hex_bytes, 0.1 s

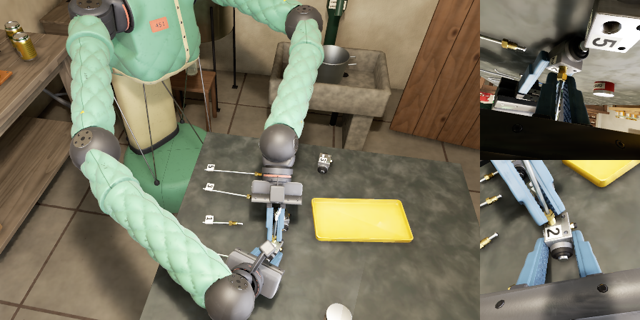R 68 760 425, 41 54 73, 87 0 -49, 32. L 78 728 454, -5 66 -75, 100 -1 -8, 10. Camera 786, 0 73 69, 100 0 0

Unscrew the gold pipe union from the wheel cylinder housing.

8008007FF800800800FDD7FE7FD8026F980B70CFFF
